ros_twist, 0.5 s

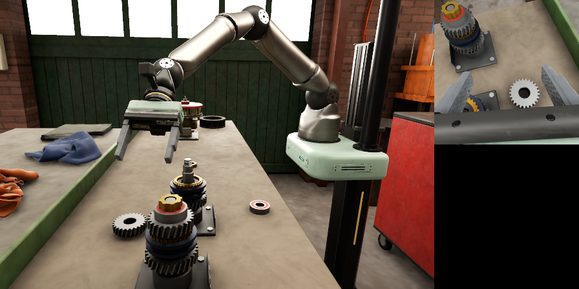R 609 493 159, 15 75 -64, 98 -20 0, 86. Base. Camera 519 1034 328, -9 -96 -27, -100 9 2

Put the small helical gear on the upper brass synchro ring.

twist: {linear: {x: 0.057, y: 0.010, z: -0.170}, angular: {x: 0.00, y: 0.01, z: 0.21}}
gripper: {position: 0.086}
cmd_vel: {linear: {x: 0.000, y: 0.000}, angular: {z: 0.000}}
